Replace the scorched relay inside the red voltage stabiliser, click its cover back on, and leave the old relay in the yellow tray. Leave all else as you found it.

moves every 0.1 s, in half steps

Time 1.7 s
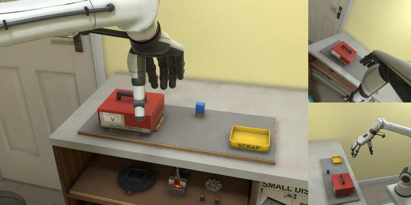C528 R492592435500600500525500597136t521485675i530648677m506649678r482650673l460647646e397541357

hold
hold
Ri501500500m501500500r500485502l500497502
Ri503500500m502500500r501441491l502469509
Rm503500500r502416458l509424494
Ri503501500r503428424l511413455
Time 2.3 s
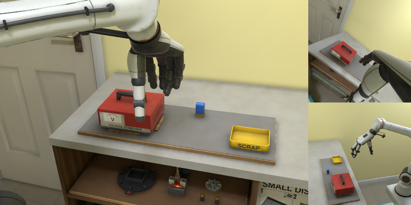C528 R492592435500600500525500597136t521485675i533648677m508649678r484574648l466590651e397541357

Rr501466433l506444432
Rr501493464l502483451
Rr501500491l501500480
Ri500499500r501501497l501501493
R496502511t500506502i500494501m500494500
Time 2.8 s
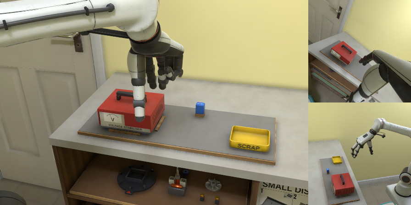C528 R492592435500600500525500597136t521484675i534645678m509649678r486557594l470554587e397541357

R491506529t500511502i500489501m500488500l500502496
R487512550500502500500t500511501i500492499m500488500
R482514566t500511500i500496498m500488500
R478516577500502500500t500509499i500495498m500488500
R476518585t500511500i500490500m500488500
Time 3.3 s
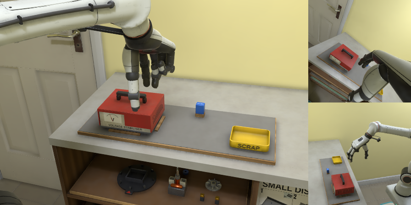C528 R488596451500600499527501596108t522502677i533632678m509629678r486557594l469556584e403540355

R476520587502502499500t500512500i500488500m500488500
R476518587t500512500i500487500m500488500
R476520587504502499500t500511500i500488500m500488500
R476522587t500510500i500488500m500488500
R477526583t500510500i500488500m500488500
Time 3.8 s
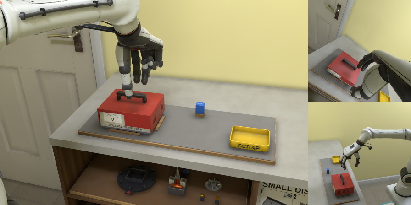C528 R481601473500600498528502596075t522517677i533614678m509613678r486557594l469556584e413538360

R477530581504502499500t500510500i500488500m500488500
R479534575t500509500i500490500m500495500
R482532566504502499500t500509500i500495500m500495500
R487528548t500502499m500497499
R489522534502502501500t501514497i499492498m500490497r500500497l501500497
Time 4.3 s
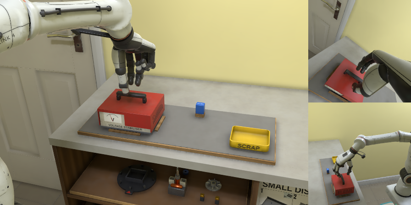C528 R476611493500600499530501595049t522530676i533601678m509600677r486557594l469556584e420538370

R494512519t500502500i500499500m500499500r500499500l501500500
Rt500508499i500496499m500497499r500500499l501500499
Rt501515497i500494499m500495499r500501496l500501497
Rt499497501i500502501m500503501r500500501l500500501
hold
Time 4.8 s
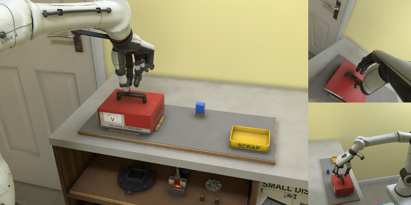C528 R475612495500600499530501595027t523545674i533594677m509594676r486558590l470556581e421538372

Rr500500503l500500502
Rr500500501l500500501
R501498498
hold
R501498498l501500500
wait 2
R501512498t501504500i500495500m500497500
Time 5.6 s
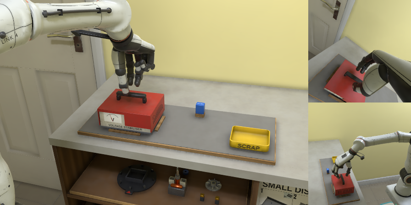C528 R475612494500600499530501595046t521533677i533600678m509600678r486557594l470556584e421538372

R501526498t501506500i500494500m500495500
R501532498i500494500
R501530498t500505500i500493500m500495500
R501524498t500504500i500494500m500495500
R501518498t500504500i500493500m500495500
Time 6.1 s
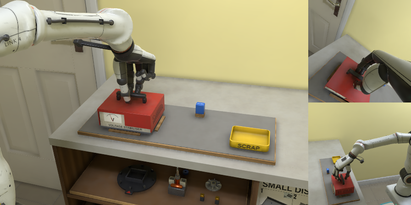C528 R475619494500600499530501595030t522540677i533590679m509593678r486557594l470556584e422538373

R501510498t500504500i500493500m500495500
Rt500504500i500493500m500495500
Rt499505500i500493499m500495500
Rt499505500i500497499m500495500
Rt500505500m500495500
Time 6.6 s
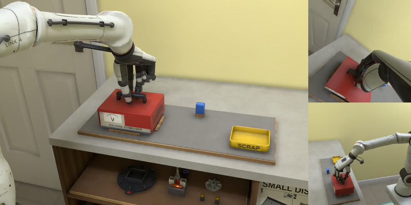C528 R476621495500600499530501595015t521547677i534583679m509585678r486557594l470556584e422538373

Rt500505500m500495500
Rt500505500m500495500
Rt500501499m500499499
Rt501512496i499492498m500494497r500500498l500500498
Rt502523491i498487495m500489494r500500496l500500496
Rt503529489i497484494m499485493r500500496l501501496
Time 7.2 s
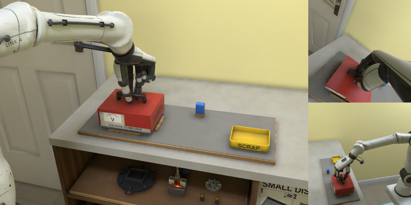C528 R476621494500600499530501595008t521552676i534581678m509582678r486557592l470556583e422538373

Rr500500496l501501496
Rt503528489r500500496l501501496
Rr500501496
Rr500501496l500501497
Rt503527490r500501496l500501497
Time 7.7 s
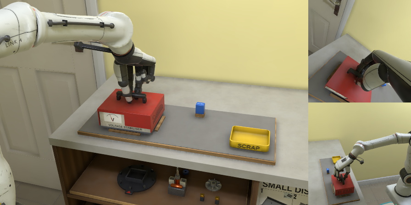C528 R476621494500600499530501595007t521553676i533581678m508581678r486557585l470557577e422538373

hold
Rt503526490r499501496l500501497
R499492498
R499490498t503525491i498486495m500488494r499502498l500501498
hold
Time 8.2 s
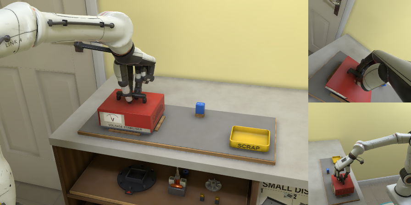C528 R476621494500600499530501595007t521553676i534581678m509581678r486559580l469559573e422538373

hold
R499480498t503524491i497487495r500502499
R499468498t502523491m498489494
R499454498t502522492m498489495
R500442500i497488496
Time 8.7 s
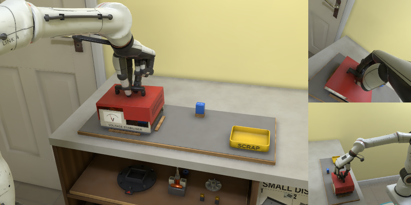C528 R475614494500600500531500595006t522553676i534580678m508579677r486561580l469559572e421538372

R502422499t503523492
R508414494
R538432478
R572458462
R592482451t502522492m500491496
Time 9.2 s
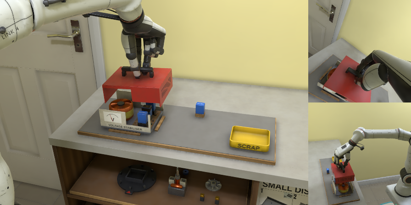C528 R484598490500600500530500595006t522553676i533580678m508580677r486561580l469559572e422538372

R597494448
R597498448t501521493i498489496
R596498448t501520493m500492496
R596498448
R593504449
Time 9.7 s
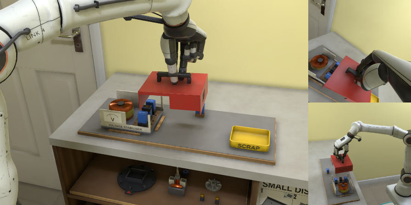C528 R513597475499600500530500595006t522553676i533580678m508580677r486561580l469559572e429539376

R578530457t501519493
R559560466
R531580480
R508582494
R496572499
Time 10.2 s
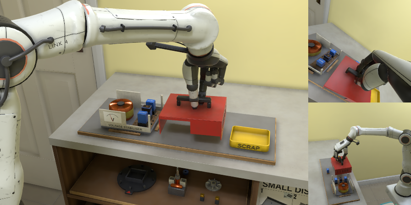C528 R525614470499600500530501595006t522553676i533580678m508580677r486561580l469559572e436540379

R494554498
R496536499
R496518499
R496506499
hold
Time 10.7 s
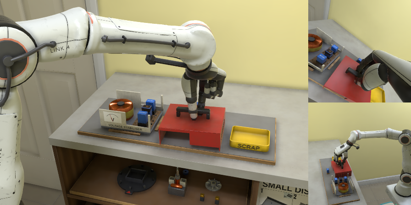C528 R524624470500600500530500595006t522553676i533580678m508580677r486561580l469559572e436540379

hold
R498502499t500510497i499495498m500496498
Rt500501500i500499500m500499500
Rt500499500i500501500m500501500
Rt500498500i500502500m500501500
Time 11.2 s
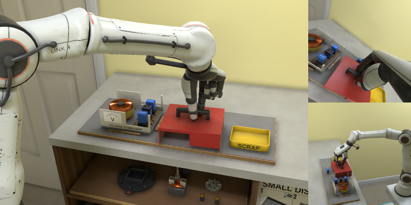C528 R524624470499600500530501595008t521551676i533581678m508581678r486561580l469559572e437541379

Rt500498500i500503500m500502499
R500496500t500497500i500503500m500503499
R500484500t500490500i500510500m500510499r500499502l501498504
R498470499t500483500i500516500m500516500r500497509l500498504
R499462498t500484500i500515500m500519500r500499507l501497508
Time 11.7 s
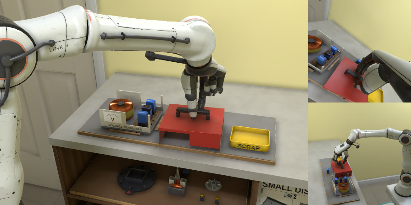C528 R524620470500600500530500595035t521539676i533594678m509595677r486558585l469557576e436540379

R499466498t500491500m500510500r500499504l501498506
R498466499m500502500r500500503l501500505
R500466500l500500502
R500480500r500500503l500500503
Rr500500503
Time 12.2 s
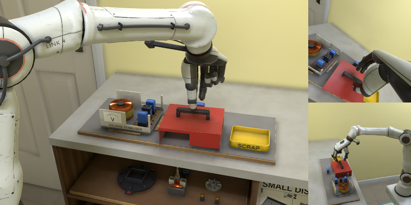C528 R525613470500600499530500595046t521533676i533600678m509600677r486558590l469556583e435540378

R498500499r500500503l501500502
hold
Rr500499502l501500501
hold
R498500499
R496502499
hold
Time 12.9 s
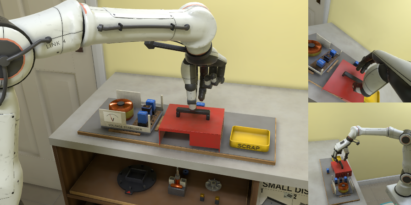C528 R524614470500600499530501595046t521533676i533600678m509600677r486557593l470556585e435540378

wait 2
Rt500499501i500502501m500499500
Rt500490502i499513503m499488493
Rt500473503i495529503m499470472
Rt500460500i494540499m500463444
Rt501467498i493534496m501475443
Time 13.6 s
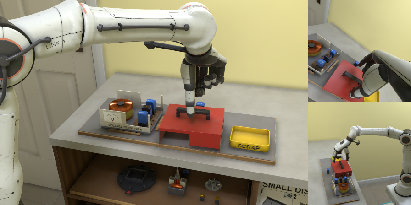C528 R524614470500600499530501595079t521500679i528636680m507564634r486557593l470556585e435540378

Rt501477496m501492464
Ri494507497m501500482
Rt500494498i496502499
hold
R498498499500502500500t499505501i499491502
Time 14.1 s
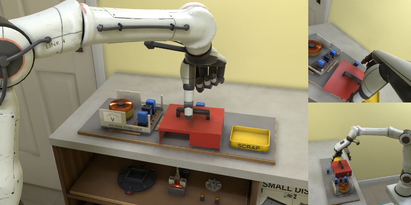C528 R524614470500600499531501595099t522485675i522649676m509562606r486557593l470556585e435540378

R486498506500516500500t500511501i500488502
R470498516501530498500t500516501i500489501
R462498522501536498500t500513500i500490500
R462498522501538498500t500512500i500488500
R464498522501538498500t500513500i500488500
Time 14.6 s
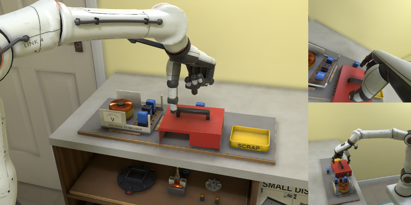C528 R516614474499600500558500582069t522505676i521628678m509562606r486557593l470556585e428539375

R462498522501538498500t500514500i500488500
R463498520498538499500t500512500i500488500
R463498520498538499500t500511500i500488500
R462498522498538499500t500510500i500488500
R462500522498536499500t500509500i500488500
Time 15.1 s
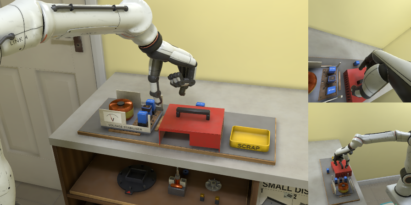C528 R506614480500600500584500555041t522523676i522609678m509562606r486557593l470556585e423538373

R464500522500538500500t500509500i500495500
R464500520500538500500t500502500i500495500
R464498520498538499500t500502500
R464498520498536499500m500500499
R464502520498536499500t501510498i501490498m500500497r500500498l500500498
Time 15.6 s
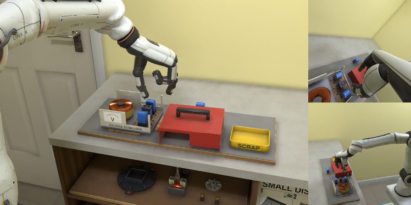C528 R496613486501600501598499521032t521529676i522603678m509561605r486557593l470556585e424539378

R464506520498538501500t500501500i500499500m500501500r500500501l501500500
R465512519498538501500t500507499i500493499m500500499r500500499l500500498
R468520517498538501500t499497501i499504501m500500502r500500501l500500501
R475528513498538501500m500500501
R483536509498538501500
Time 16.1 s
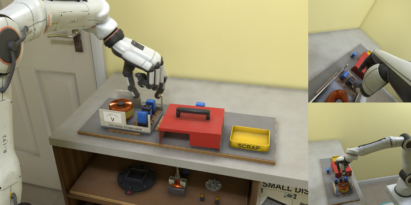C528 R488618491501600501599499484028t521532676i522601678m509562605r486557593l470556584e426541391

R491536503499532502500
R496532501499524502500
R498518499499512502500
hold
R499500496499500502500
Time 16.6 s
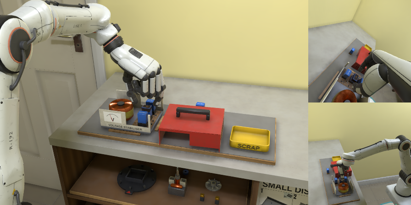C528 R487624491500600500595500470029t521531676i522602678m509562605r486557593l470556585e427544398

hold
R501498498
hold
R501506498t500505500i500495500
R502520499t500511500i500489500
R504528499t500512500i500488500
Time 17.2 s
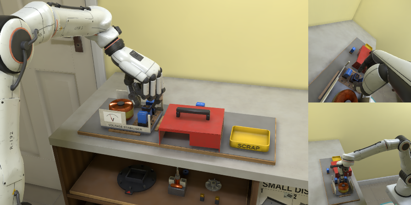C528 R488627491500600500595500470019t521538677i522595678m509562605r486557593l470556585e427544398

R502522499t500511500i500487500
R501510498t500509500i500494500
R499502498t500498500i500498499
Rt501507497i502489496m500500498r500500499l501500499
Rt502517494i504479493m500499495r500500496l501500496
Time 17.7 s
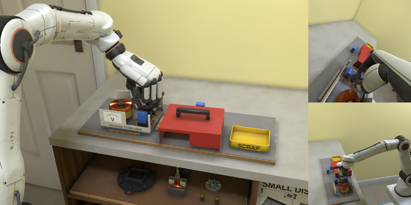C528 R488630491500600500595500470011t521543676i522589678m509562605r486557593l470556585e428544399

Rt503527491i505472490m500499495
Rm500500495r500500496l501501496
Ri504473490m500500495r500500496l501501496
Rr500500496
Rm500500496r500501496l500501497
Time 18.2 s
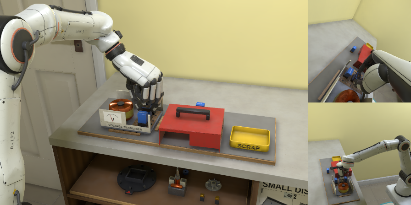C528 R488630491500600500595500469008t522545676i523587678m509561597r486557586l470557578e428544399

Rm500500496r500501496l500501497
hold
R501494498m500500496r499501496l500501497
R501484498
R500468500m500501497r499501497l500501498
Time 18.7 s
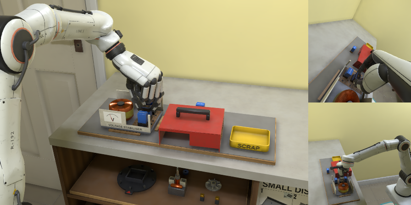C528 R488629491500600500595500469009t522544676i523587678m509562591r486558581l469558574e428544399

R500446500
R506428495m500502498r500502499l500501499
R518426489
R539428481
R564448469
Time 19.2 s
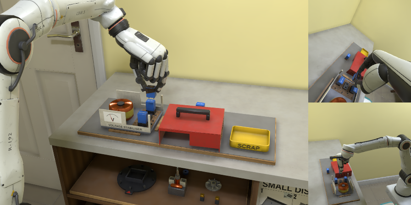C528 R492611489500600500595500470010t522544676i523587678m509564589r486560580l469560573e428543396

R583472461
R593488455
R593496455
R591500457
R593500455
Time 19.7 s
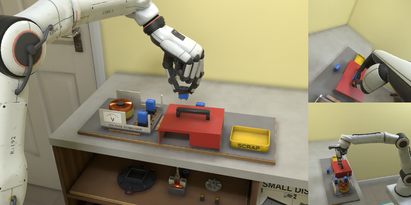C528 R520608477499600500595501470010t522544676i523587678m509564589r486560580l469560573e434543394

R593500455
R593498455
R593500455
R593500455
R593502457
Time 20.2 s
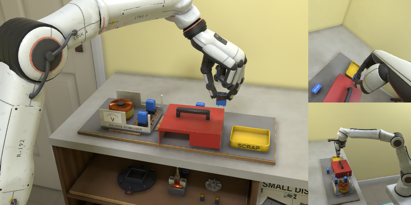C528 R543608467499600500595501470010t522544676i523587678m509564589r486560580l469560573e443546395

R590514459
R581538462
R561556471
R535562481
R516558490t504526491r499501499
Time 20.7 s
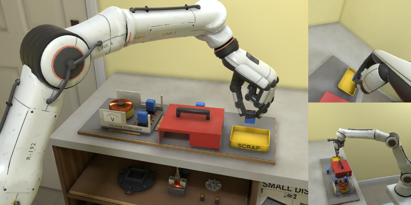C528 R563620458499600500595501470010t522544676i523587678m509564589r486560580l469560573e453550396

R503544497
R498528499
R496512501
hold
hold
